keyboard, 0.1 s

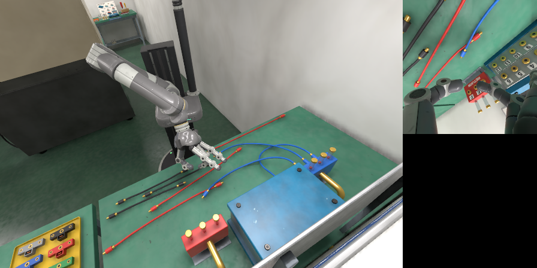R -104 646 454, 20 82 -53, 89 -38 -25, 26, tips 0 -26 158, 30 124 157, 0 23 160, -30 122 159. Base. Camera 811, -9 70 71, 99 12 0

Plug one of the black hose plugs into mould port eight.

> a25 f2 s11 i1 e3 j2
